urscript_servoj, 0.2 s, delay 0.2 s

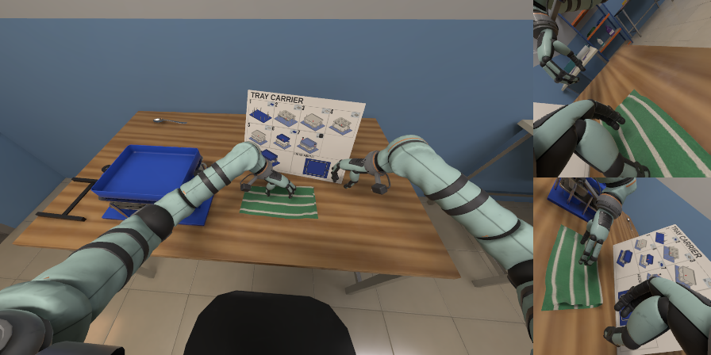R joints 39 56 -27 111 89 -81 23, 496 -203 131, 0 0 -100, 70 71 0, 25, tips 13 21 104, 18 58 105, 3 58 106. L joints 52 21 -39 82 95 -86 -18, 487 -11 53, 0 -2 -100, 0 100 -2, 64, tips 13 -1 105, 18 -78 106, 4 -78 105. Torso joints 243. Base. Head 4 44. Camera 140 4 582, 62 5 -78, 7 -100 -1
servoj([0.6810, 0.9690, -0.4742, 1.9298, 1.5560, -1.4090, 0.3995]) # right
rq_move(177) # right
set_thumb([0.013, 0.021, 0.104]) # right
set_index([0.018, 0.058, 0.105]) # right
set_middle([0.003, 0.058, 0.106]) # right
servoj([0.9008, 0.3649, -0.6828, 1.4240, 1.6563, -1.5092, -0.3098]) # left
rq_move(52) # left
set_thumb([0.013, -0.001, 0.105]) # left
set_index([0.018, -0.078, 0.106]) # left
set_middle([0.004, -0.078, 0.105]) # left
set_torso([0.243])
set_base([0.000, 0.000, 0.0000])
set_head([0.0705, 0.7692])

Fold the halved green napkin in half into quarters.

rq_move(178) # right
set_thumb([0.013, 0.021, 0.105]) # right
servoj([0.8565, 0.3271, -0.6923, 1.3489, 1.5966, -1.4408, -0.4098]) # left
rq_move(51) # left
set_base([0.000, 0.000, -0.0002])
set_head([0.0676, 0.7687])
